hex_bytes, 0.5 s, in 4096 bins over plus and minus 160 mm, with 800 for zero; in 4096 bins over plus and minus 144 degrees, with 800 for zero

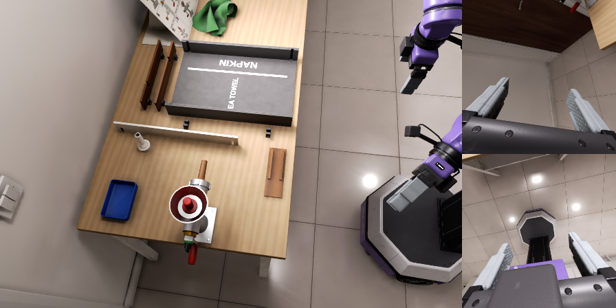R 411 795 594, 0 100 0, 17 0 98, 94. L 309 773 238, -71 42 -57, 29 91 30, 94. Base. Camera 1156, -6 90 43, 100 6 0

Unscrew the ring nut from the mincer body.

80080080080080080000084D7BB7DC8358068AF000800800800
